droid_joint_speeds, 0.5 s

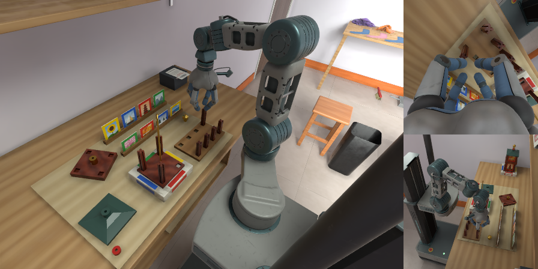R joints 62 -49 -2 116 -1 66 -106, 433 -215 146, 0 0 -100, -6 100 0, 30, tips 0 -24 158, 25 0 157, 0 24 157, -25 0 157. Torso joints 575. Base. Camera 31 381 655, 40 -61 -68, -80 -60 8

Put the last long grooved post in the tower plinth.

[0.06, 0.06, 0.15, 0.05, 0.00, -0.19, -0.12, 0.81, 0.000, 0.000, 0.000, 0.000, 0.000, 0.000, 0.000, 0.000, 0.000, 0.000, 0.000, 0.000, 0.000, 0.000, 0.000, 0.000]
